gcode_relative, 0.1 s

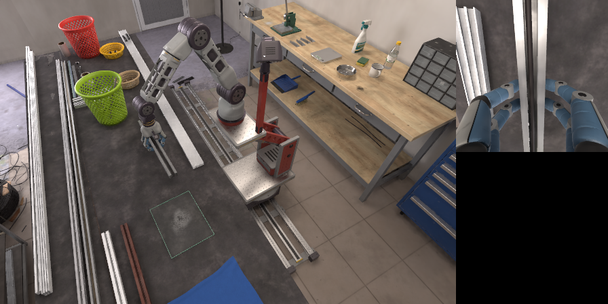R 699 62 1107, 0 0 -100, 100 0 0, 33, tips 18 -24 146, 18 25 146, -18 25 146, -18 -24 146. Base. Camera 854 1057 2121, -33 -57 -76, -86 52 -1

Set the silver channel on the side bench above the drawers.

G91 G1 X0.0 Y0.0 Z0.0 A0.0 B0.0 C0.0 S18.9
M100 (base) 0.0 -0.2 1.5
